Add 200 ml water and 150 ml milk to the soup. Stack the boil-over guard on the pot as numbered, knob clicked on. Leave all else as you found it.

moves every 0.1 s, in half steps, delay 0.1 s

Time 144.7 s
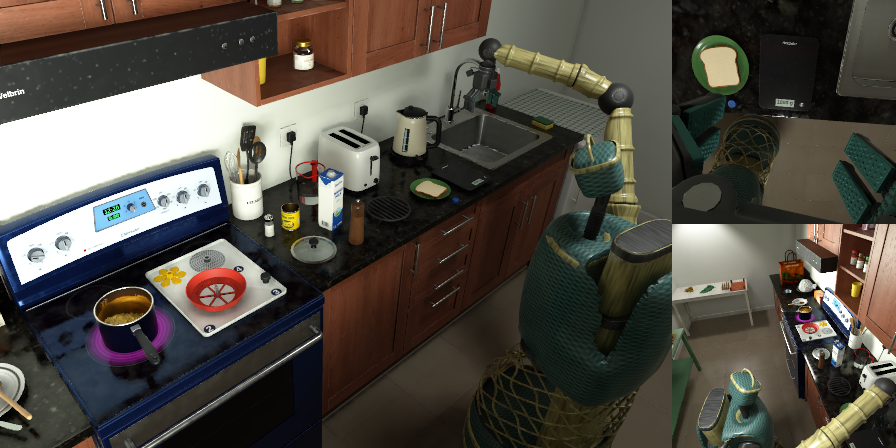C534 R645721782500600500587500550112e748688726

hold
R500496500
R500486500e500486500
R499472498e500472500
R499460498e500462500
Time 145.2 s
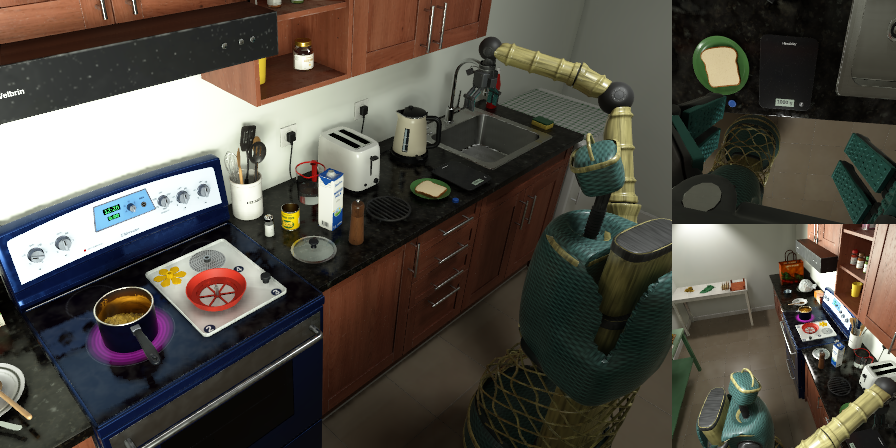C534 R645719782500600500587500550112e748687726

R499452498e497458499
R500450500e497456499
R500452500e497456499
R499456498e499458498
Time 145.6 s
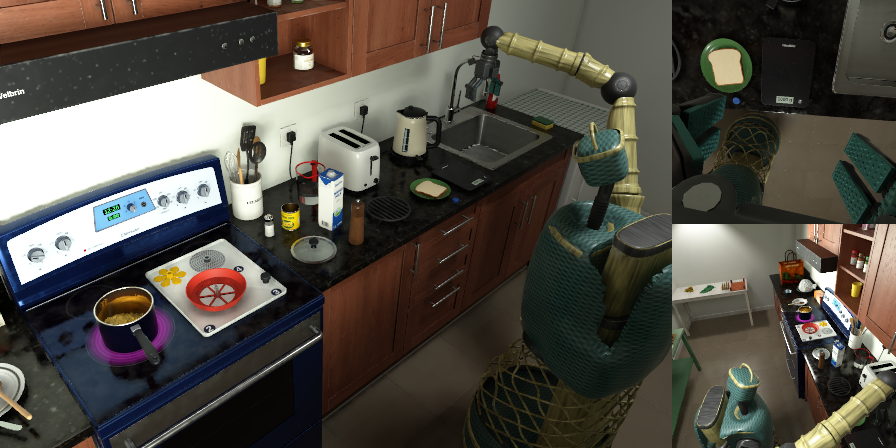C534 R645708782500600500587500550112e748678726

R499460498e500460500
R499464498e501460502
R500460500e500458500
R500458500e500458500
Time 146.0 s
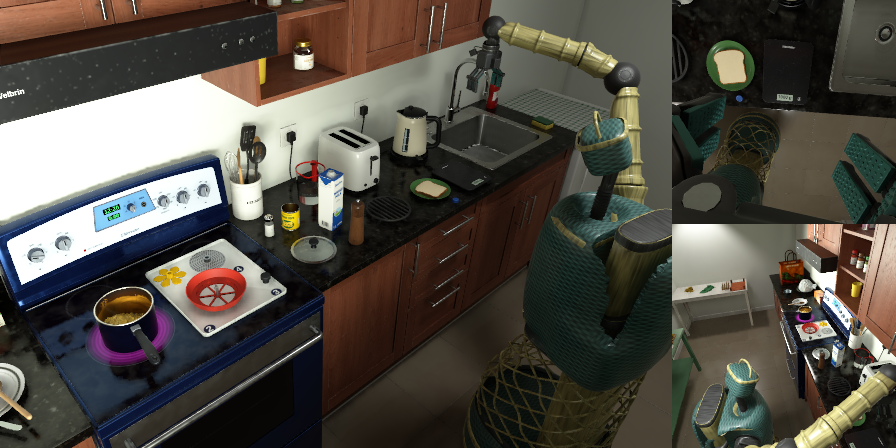C534 R645699782500600500587500550112e748669726

R499460498e500460500
R499460498e500460500
R498460501e500460500
R498460501e500460500
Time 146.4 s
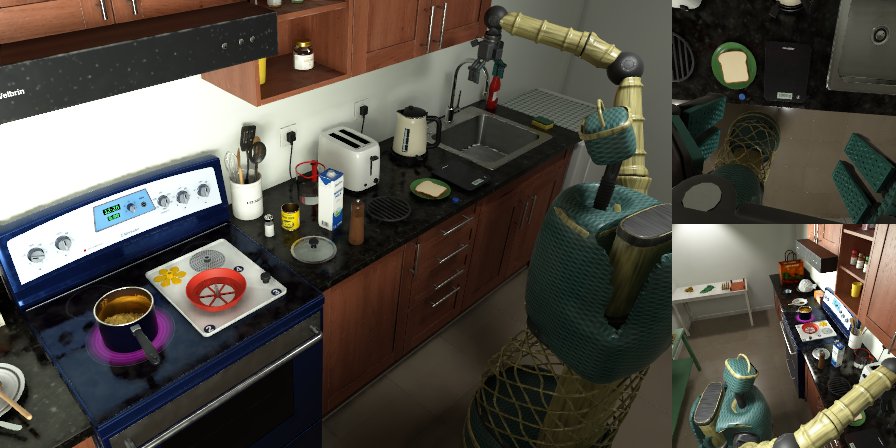C534 R645690782500600500587500550112e747660726

R500464500e501460502
R499472498e506462504
R499486498e503476503
R500496500
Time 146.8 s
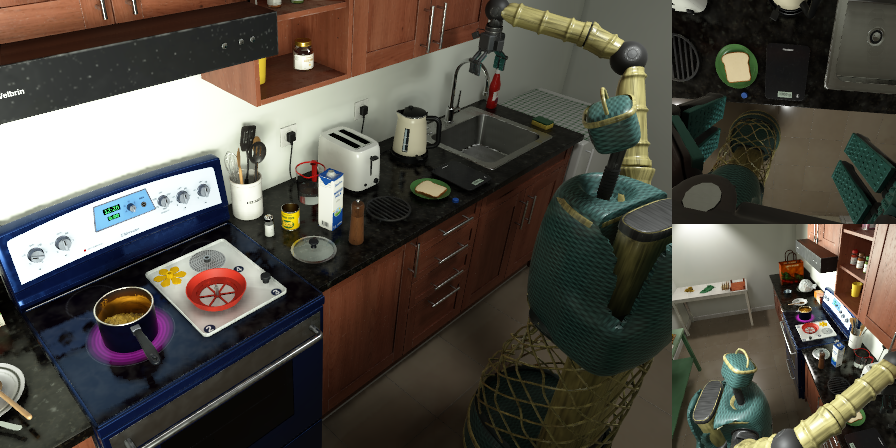C534 R644683782500600500587500550112e748651726

hold
hold
hold
hold
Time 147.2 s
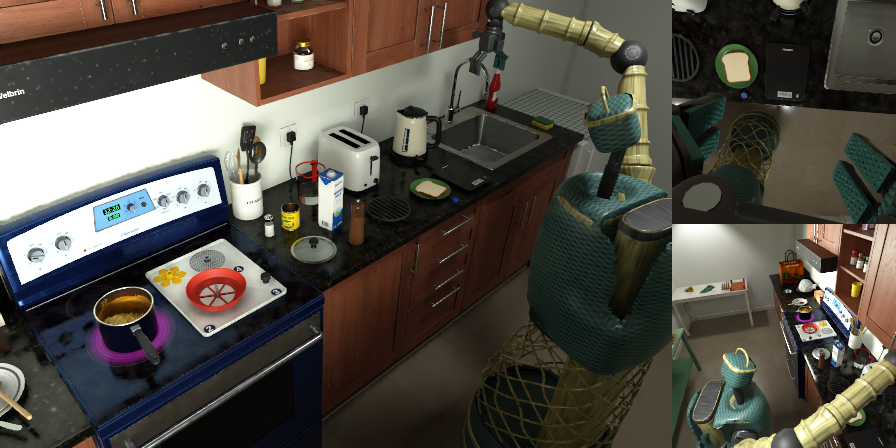C534 R645683782500600500587500550112e748650726

B500500503
B500500509
B500500515
B500500520
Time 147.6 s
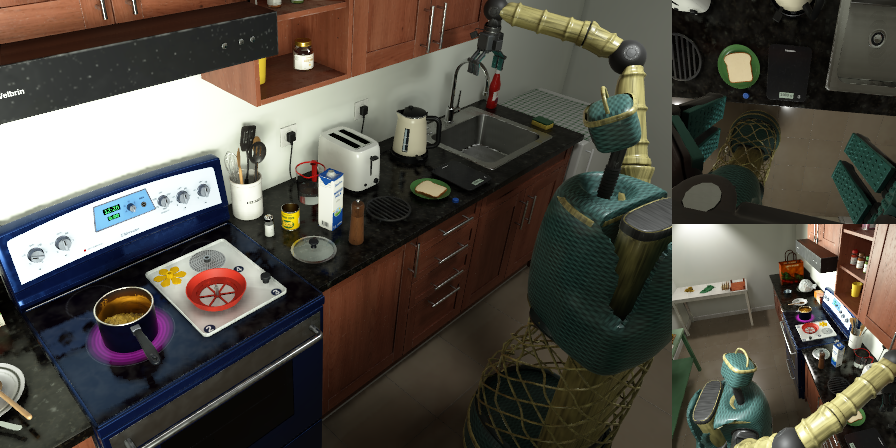C534 R642683781500600500586500551112e747650727

B500500525
R497498499 B500500531
B500500536
B500500541
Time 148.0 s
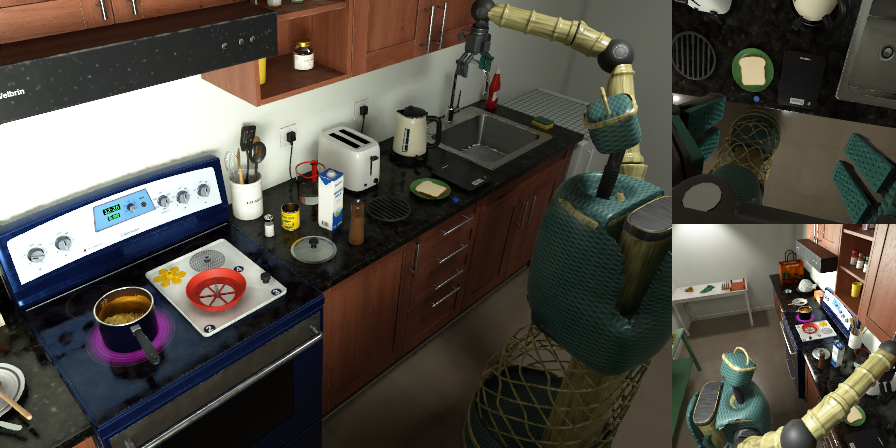C534 R627683774500600500581500558112e738650729

B500500547
R500500498 B500500551
B500500555
B500500560
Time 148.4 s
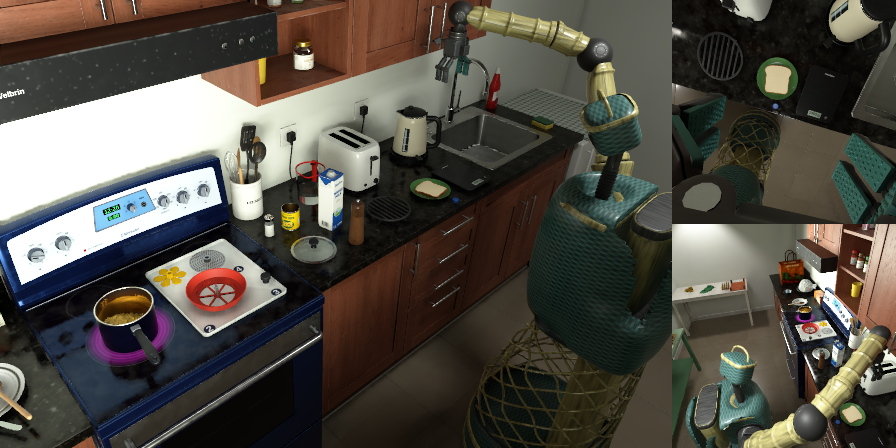C534 R604683760500600500572500569112e721650731

R498498498 B500500564
B500500567
B500500571
R500500496 B500500574
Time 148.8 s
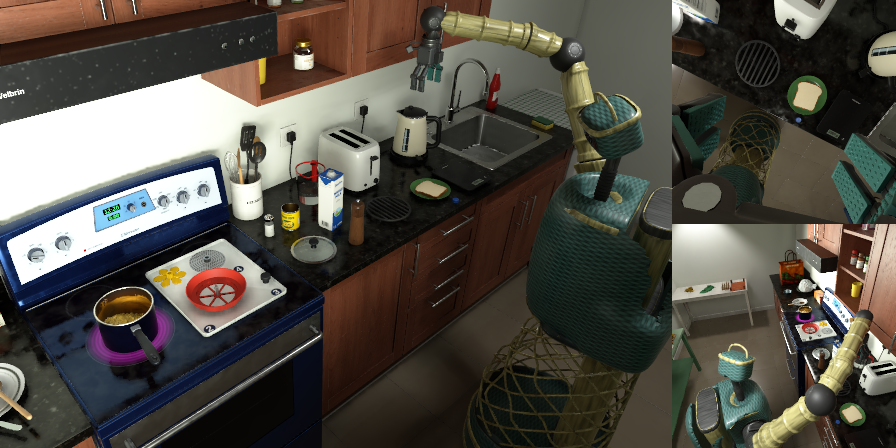C534 R576683736500600500557500582112e697650731

B500500577
B500500579
B500500581
B500500582
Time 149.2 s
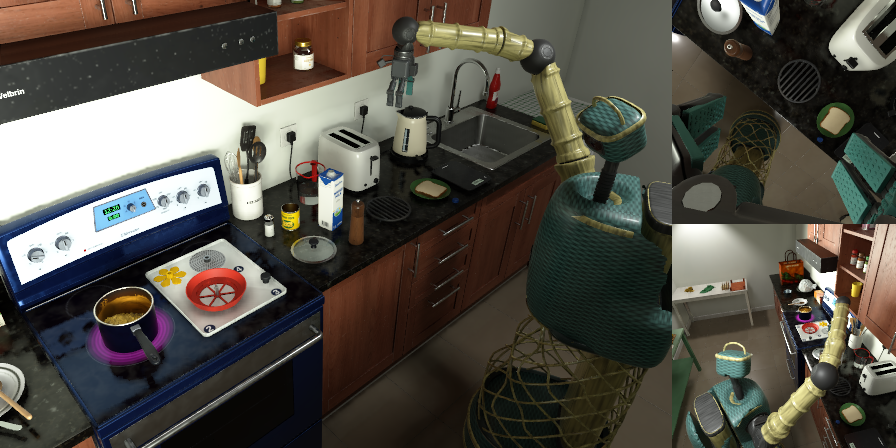C534 R550683701500600500536500593112e669650724

B500500584
B500500585
B500500585
B500500585
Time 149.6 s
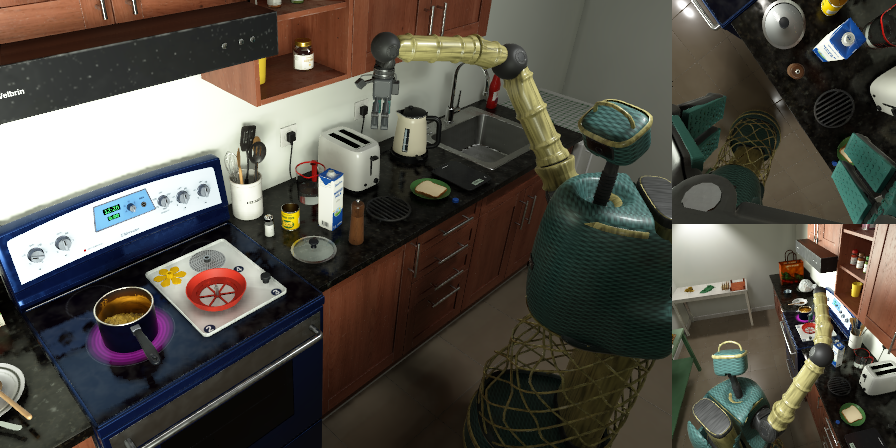C534 R532683656500600500511500599112e641650710

B500500585
B500500585
B500500584
B500500582
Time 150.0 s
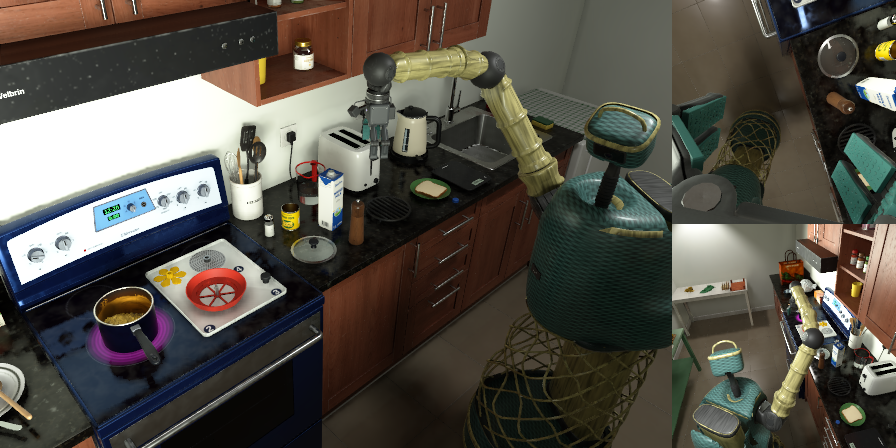C534 R525683609500600500485500599112e617650688

B500500580
B500500578
B500500576
B500500573
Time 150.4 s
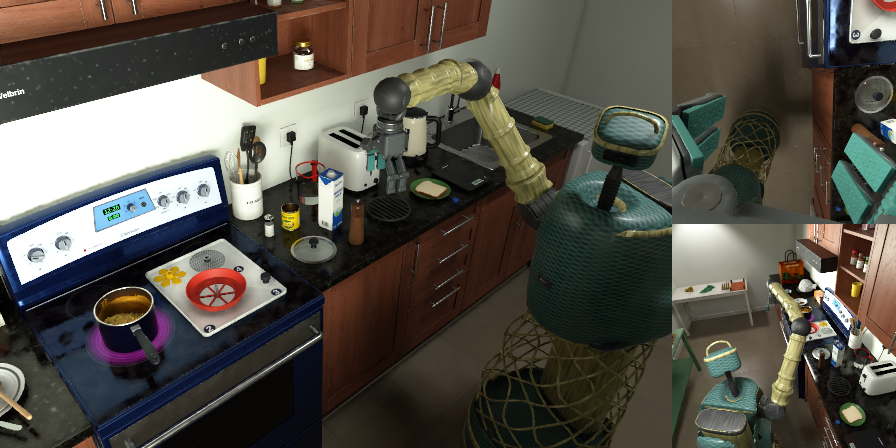C534 R531683564500600500462500592112e601650663

B500500570
B500500566
B500500563
B500500559
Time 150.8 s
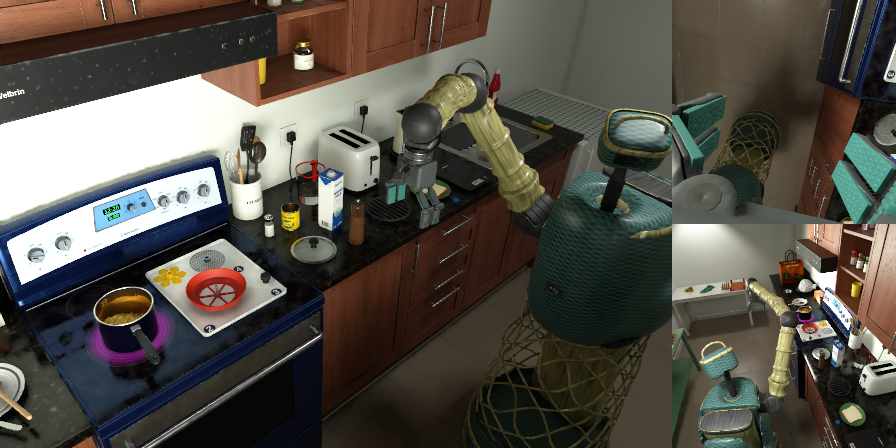C534 R544683527500600500443500582112e592650638

B500500554
R500498502 B500500549
B500500545
R498500502 B500500540
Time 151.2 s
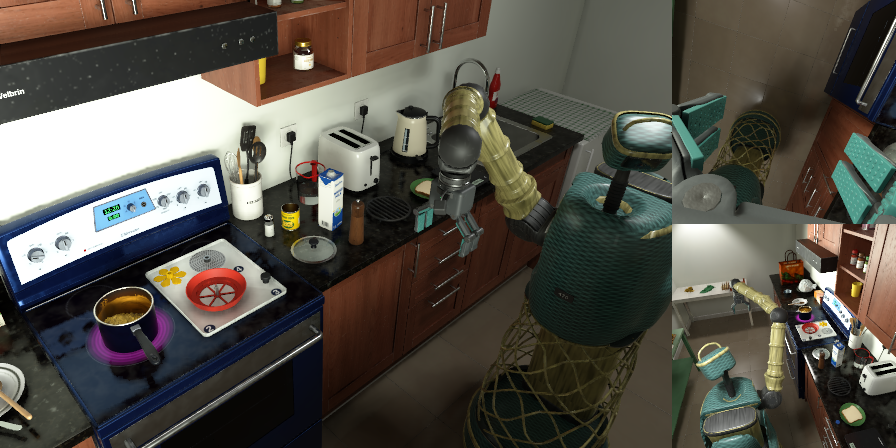C534 R559683502500600500431500572112e589650618

B500500534
B500500529
B500500524
B500500518
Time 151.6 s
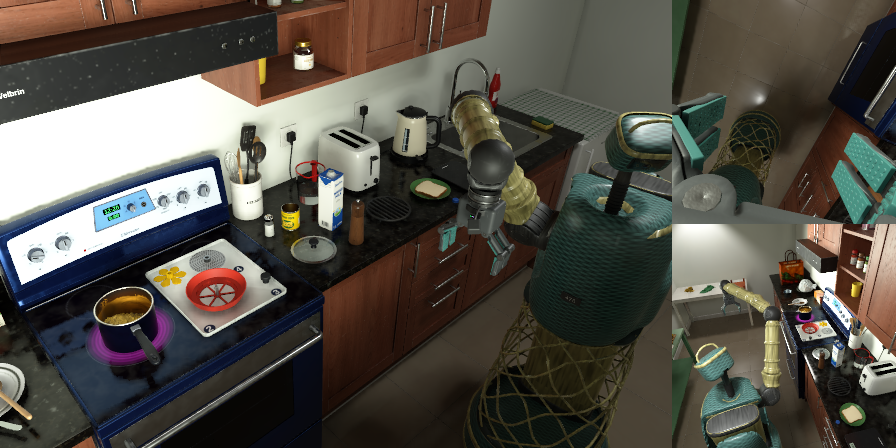C534 R571683487500600500424500565112e588650604

R500498502 B500500513
B500500507
hold
R500500502
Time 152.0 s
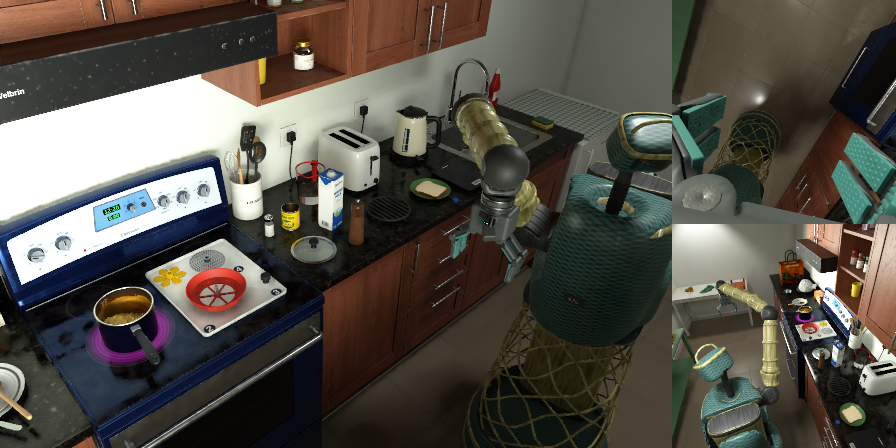C534 R575683483500600500422500562112e588650599

hold
hold
hold
B502500500
B507500500
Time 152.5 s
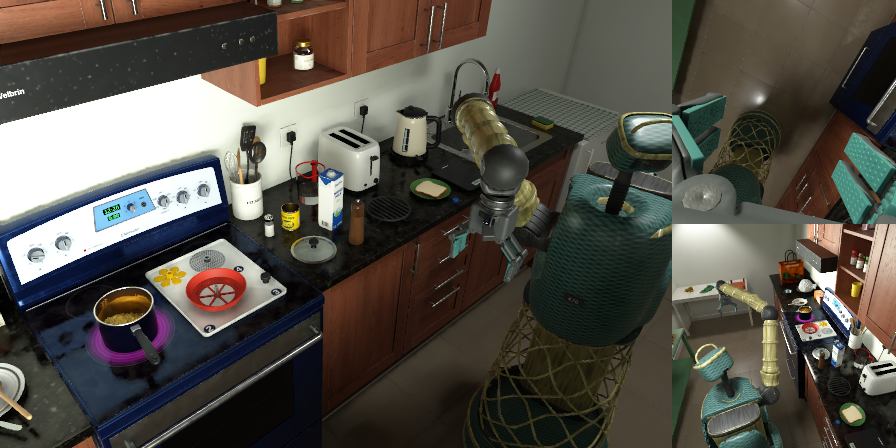C534 R575683483500600500422500562112e588650600

B515500500
B523500499
B531500499
B539500499
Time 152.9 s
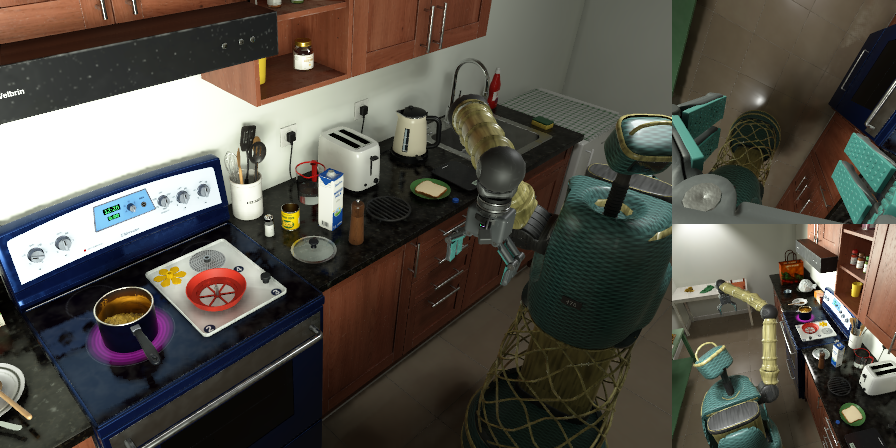C534 R571683479500600500422500562112e584650595

B546500499
B552500498
B557500498
B562500498
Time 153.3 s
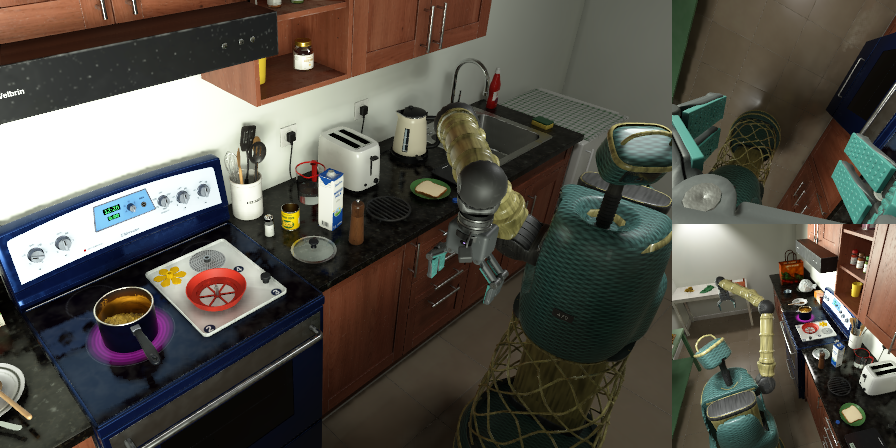C534 R558683464500600500422500563112e572650580

B565500498
B567500498
B569500498
B569500498
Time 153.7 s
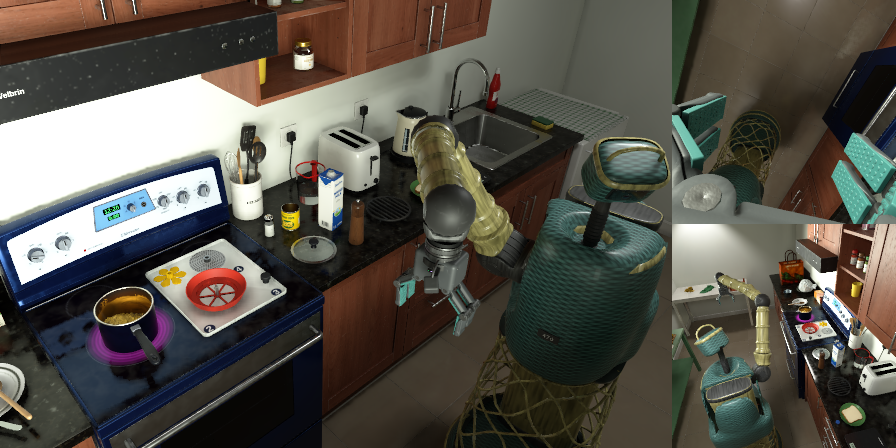C534 R540683442500600500422500563112e555650559

B567500498
B565500498
B562500498
B558500498
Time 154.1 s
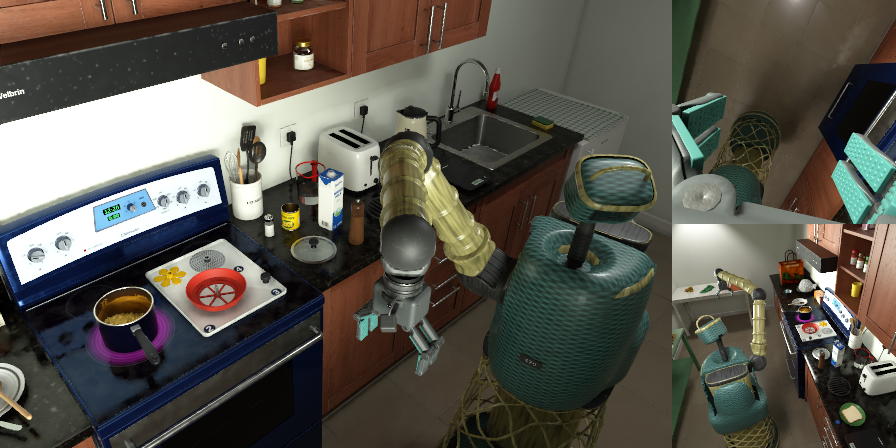C534 R521683420500600500423500563112e536650537

B553500499
B547500499
B540500499
B533500499
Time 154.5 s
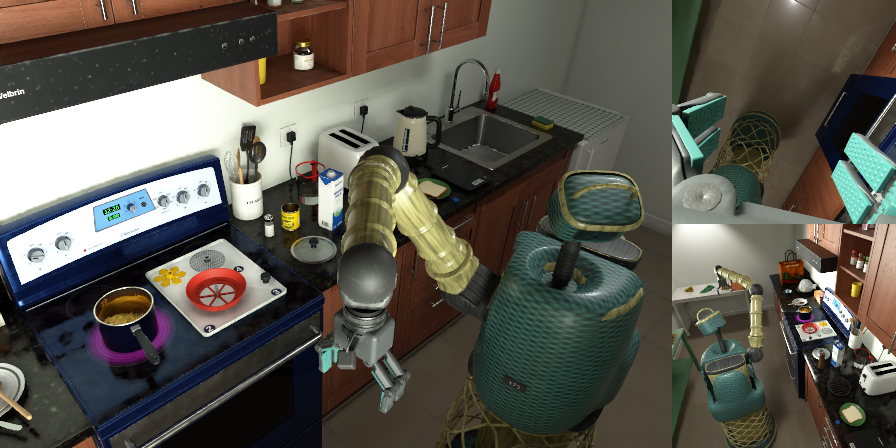C534 R505683403500600500423500564112e521650519

B525500499
B517500499
B508500500
hold
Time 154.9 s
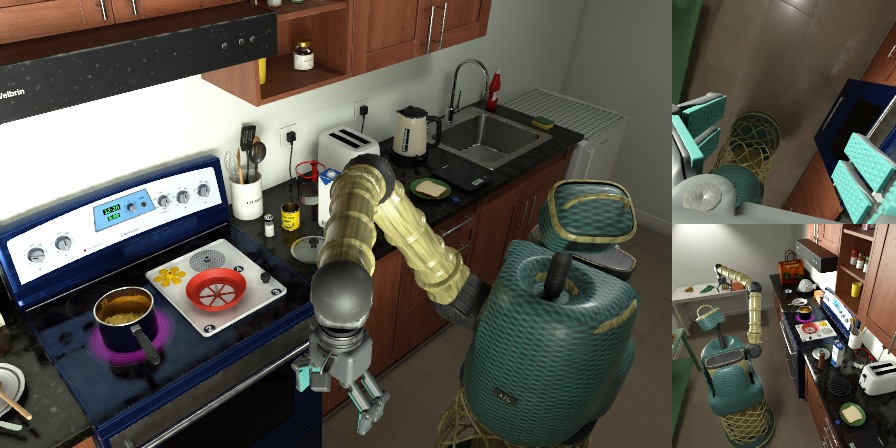C534 R497683394500600500423500564112e514650511

hold
hold
hold
hold
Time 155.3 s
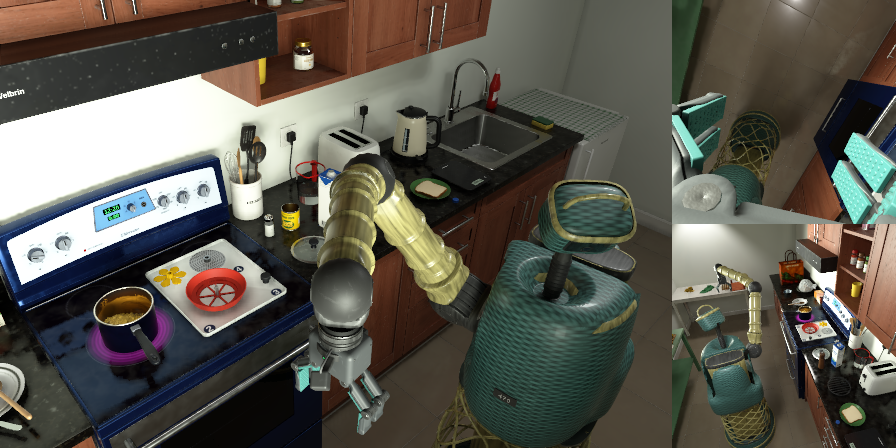C534 R497683394500600500423500564112e514650510

hold
hold
B500500498
B500500492
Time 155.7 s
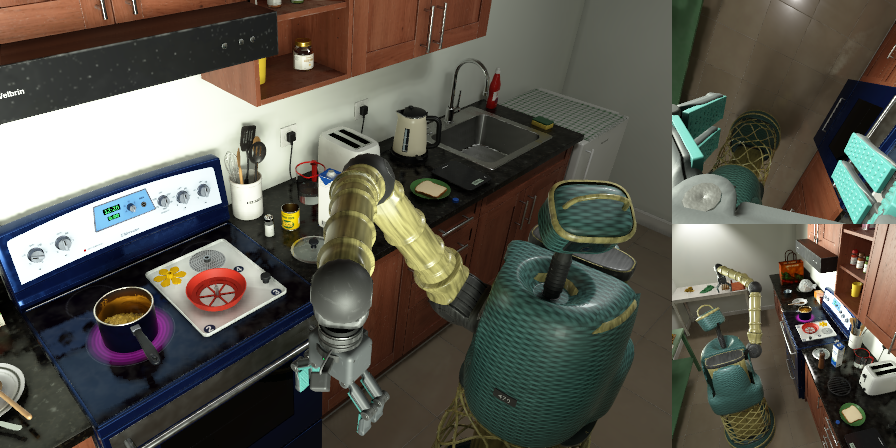C534 R497683394500600500423500564112e514650510

B500500485
B500500478
B500500470
R498500502 B500500463
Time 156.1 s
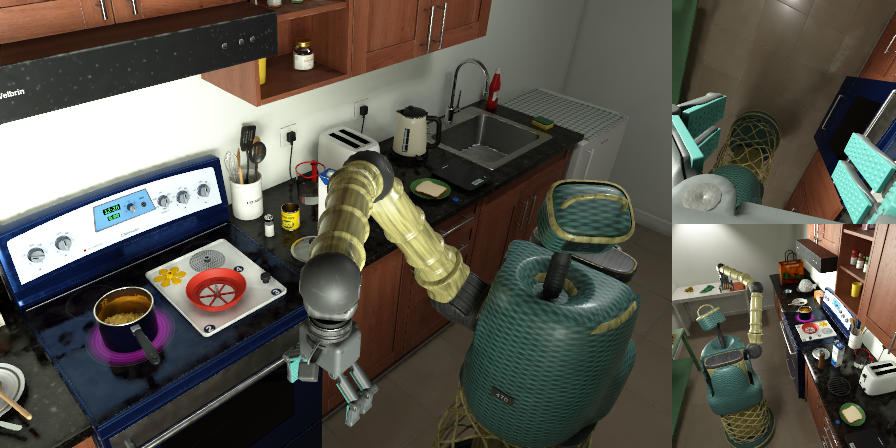C534 R492683400500600500426500567112e513650515

B500500458
B500500452
B500500446
B500500440
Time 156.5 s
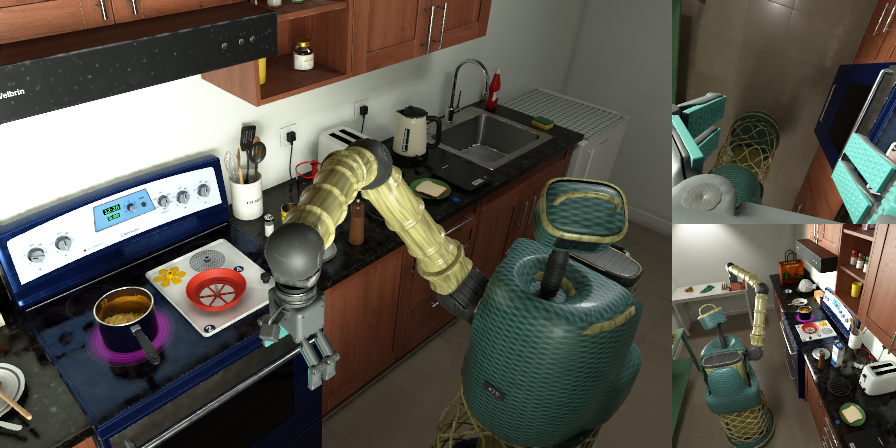C534 R478683419500600500435500576112e514650531

R500500502 B500500435
B500500431
R501498502 B500500428
B500500424
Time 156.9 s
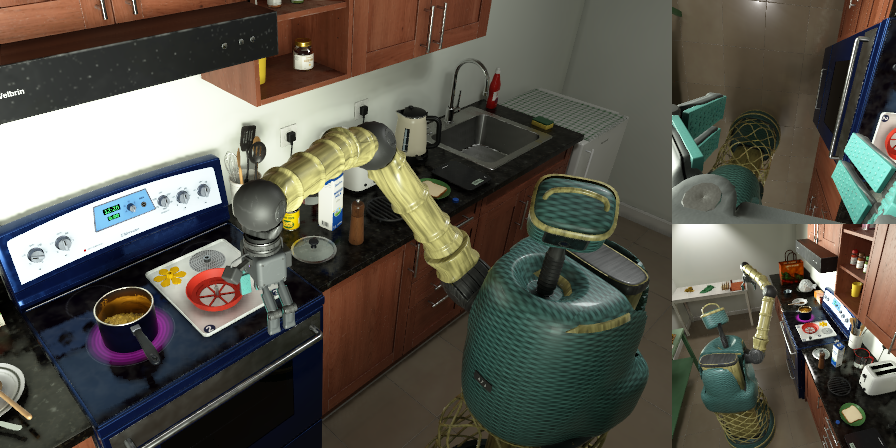C534 R462683452500600500451500587112e519650555

B500500421
B500500419
B500500418
B500500417
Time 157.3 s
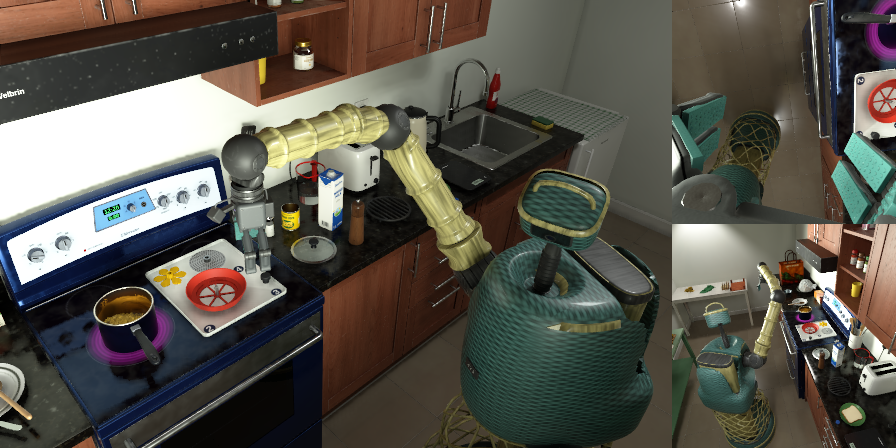C534 R452683495500600500473500596112e532650582

B500500416
B500500416
B500500418
B500500420
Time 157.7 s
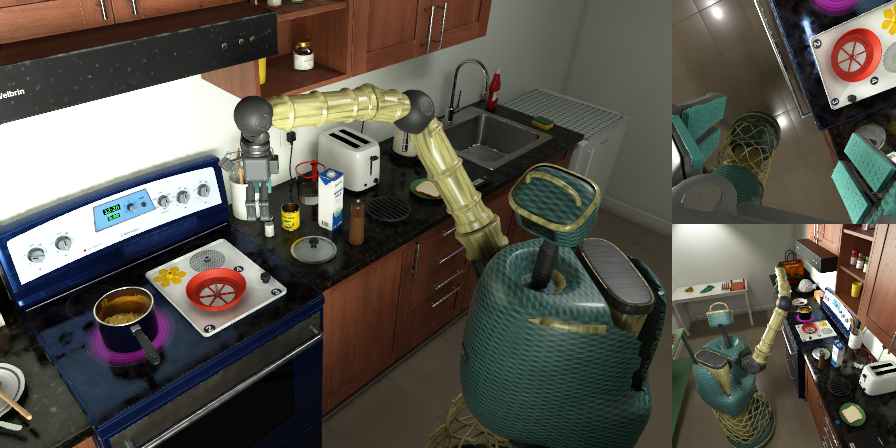C534 R453683542500600500498500600112e551650606

R501500498 B500500422
B500500424
B500500427
B500500431
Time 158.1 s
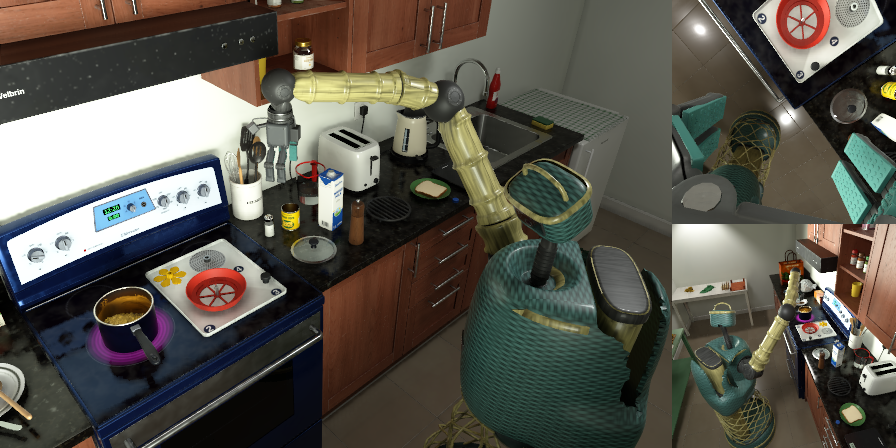C534 R464683586500600500522500598112e575650624

B500500436
R499498496 B500500441
B500500447
B500500452
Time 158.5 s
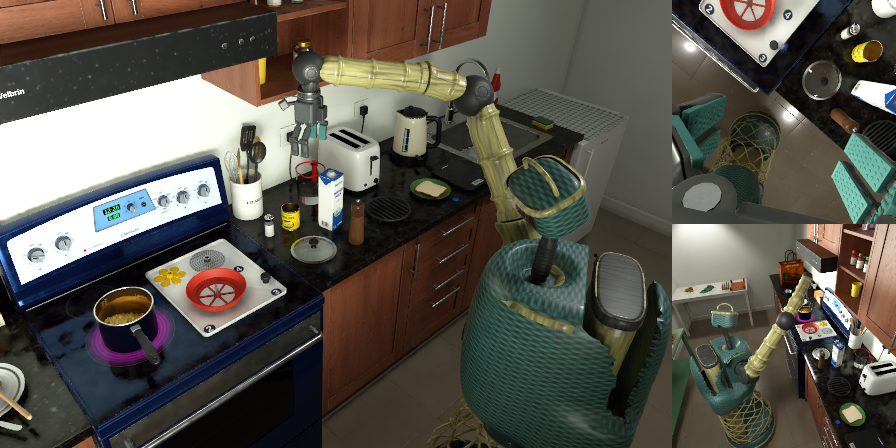C534 R481683618500600500541500591112e598650634

R498500498 B500500458
B500500465
R498500498 B500500472
B500500479
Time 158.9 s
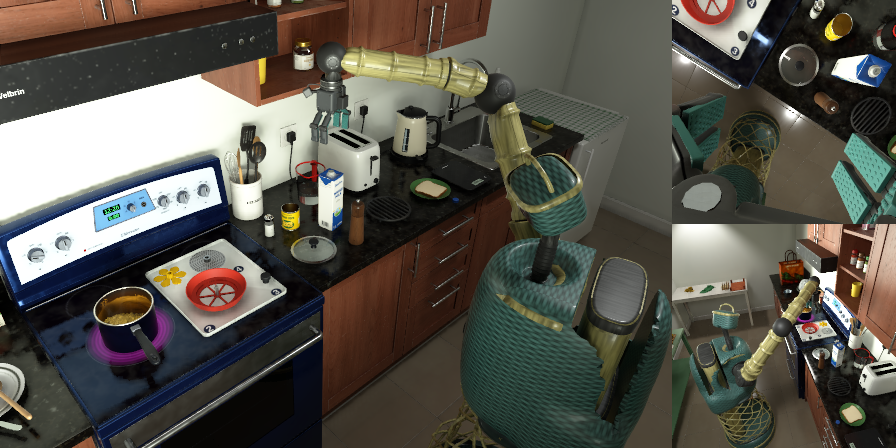C534 R496683637500600500552500585112e613650638

R498500498 B500500485
R496500496 B500500492
hold
hold
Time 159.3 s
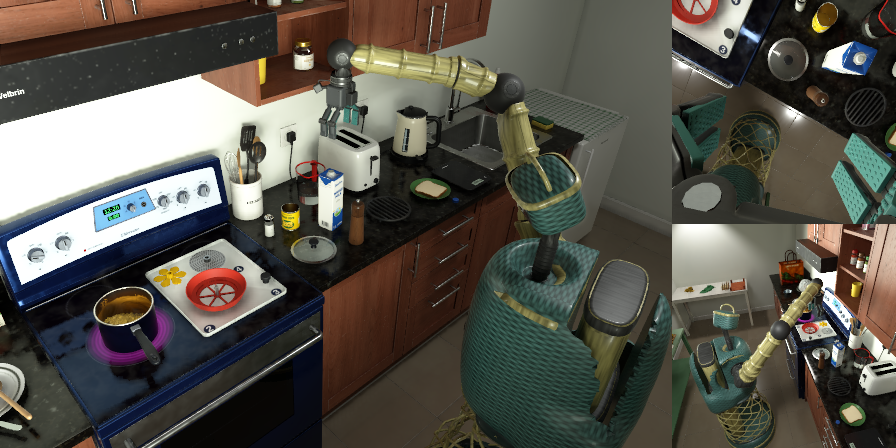C534 R501683644500600500556500583112e619650639

hold
hold
hold
hold
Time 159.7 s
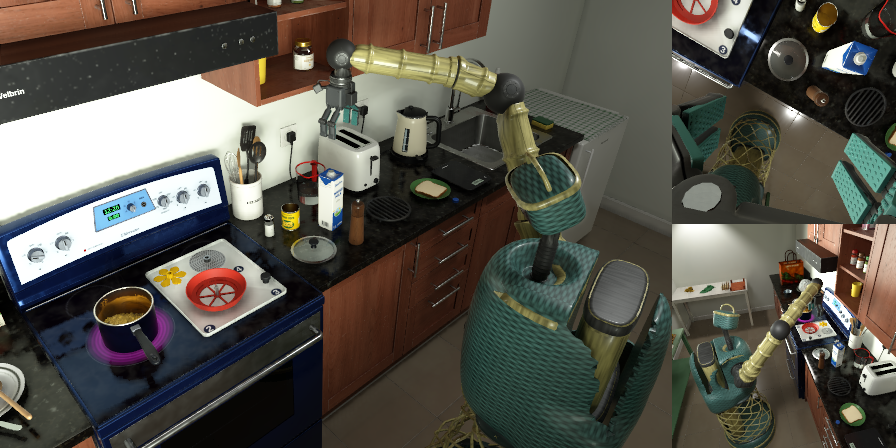C534 R501683644500600500556500583112e619650638

R502504504
R507510511500502500500
R512518521500504500500
R518528529500506500500
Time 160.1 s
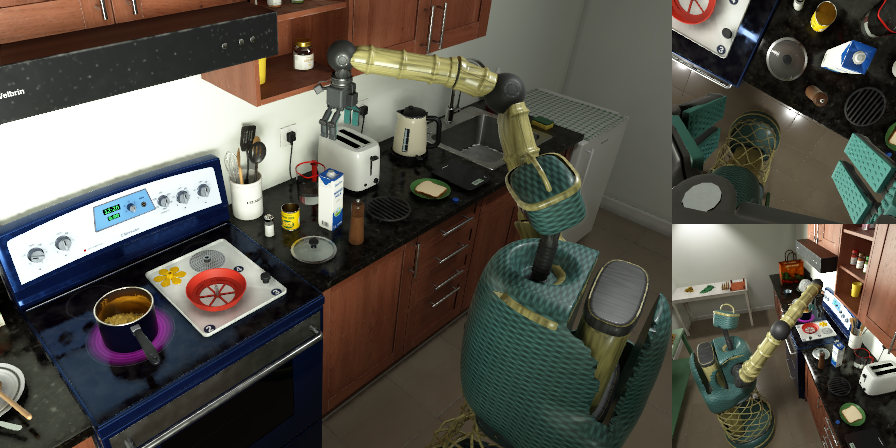C534 R502685645500600500557500582112e619650639

R525538542500508500500
R532548551500510500500
R539560563500512502500e547520546
R546568572500514502460e552524552
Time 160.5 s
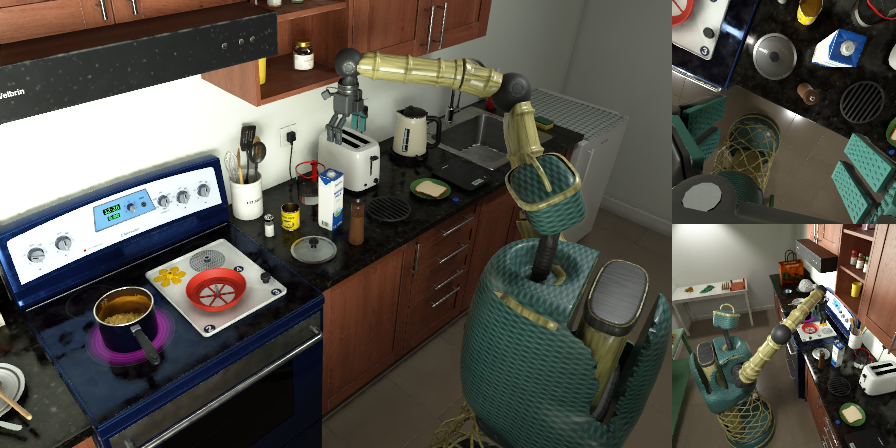C534 R508694655500600500562500578112e626652644

R550578580498516500460e552526550
R550582582500516500460e550528548
R546584584500516502460e547532546
R543584588500516502472e541534543
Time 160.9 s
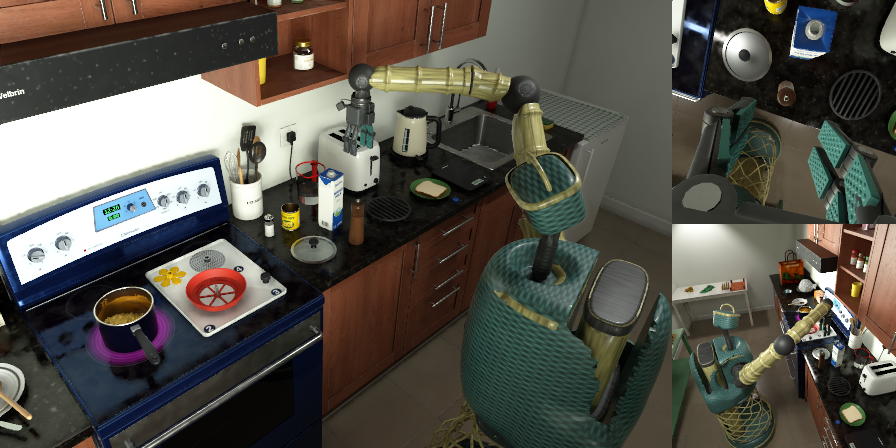C534 R519712673499600500571501570064e637658655

R537584591500518500500e531536543
R529584595500520500500e519536542
R514582597500520500500e503538538
R504580601500522500500e487538535
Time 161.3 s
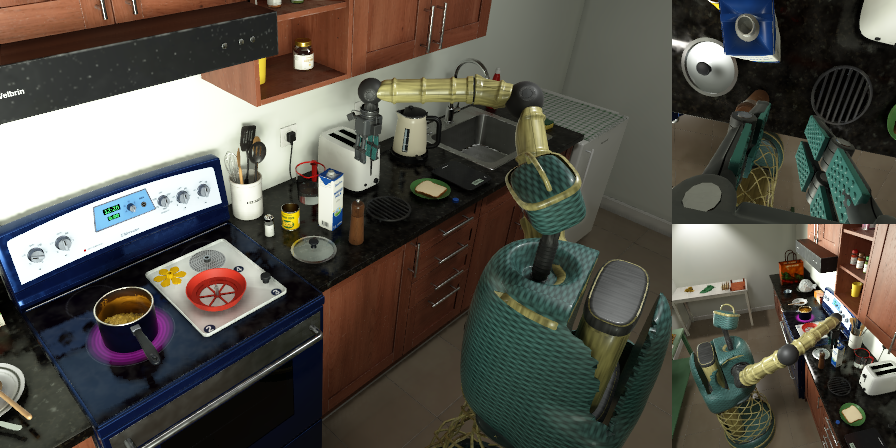C534 R526731693498600499580502559039e644666665

R484574603500522502500e466538529
R466564606502524502500e446542526
R446554602502526502500e420544522
R428544597502526502500e403546514
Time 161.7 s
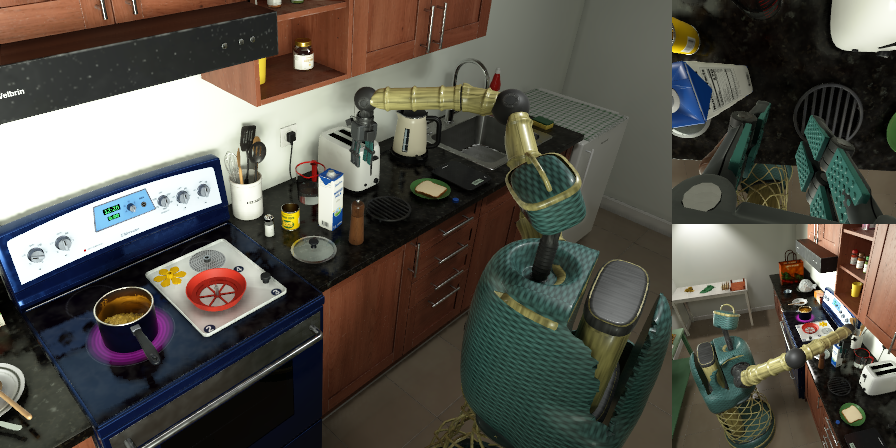C534 R522746716497600498590503544039e637675672

R417534586502524502500e389550507
R412526571502522502500e386556501
R417518556502522502500e392554495
R424514542502520502500e402552490
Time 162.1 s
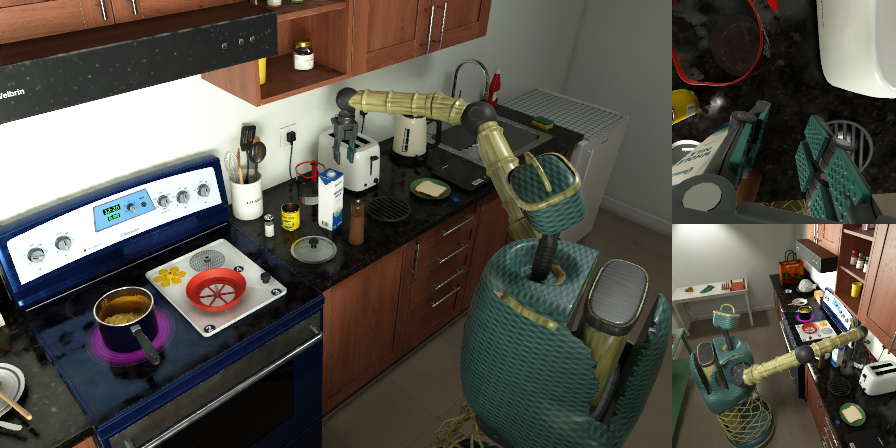C534 R506754735496600498596504527039e614687675

R438512529502518502500
R450512518502514502500
R465508509502510502500
R480504504502506502500
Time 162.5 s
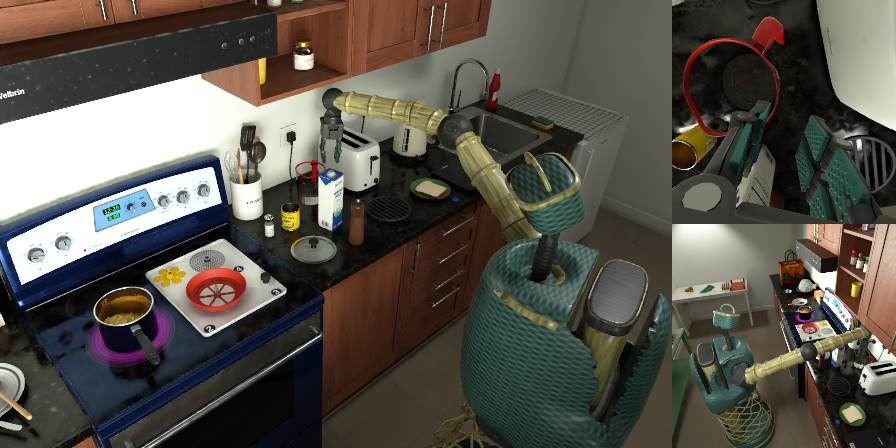C534 R494757741496600499599505515039e596697673

R490500501
R498500500500502500500
hold
R498498498
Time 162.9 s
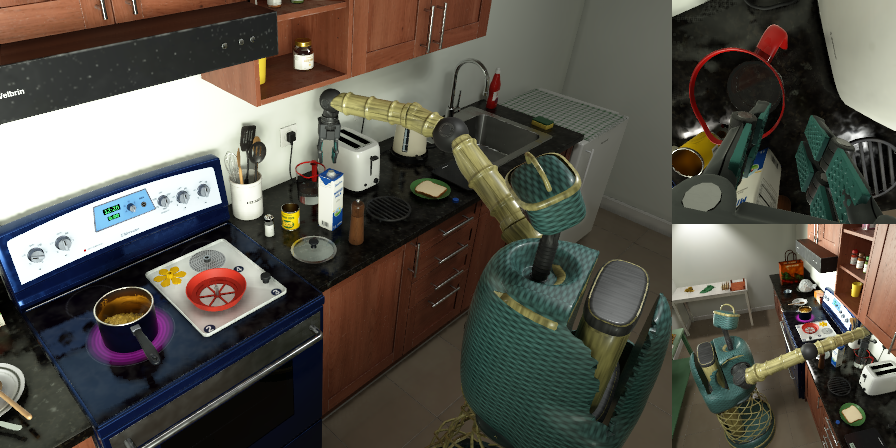C534 R492758742495600499599505513039e592699672

hold
R498500498
R498504498
R496510500
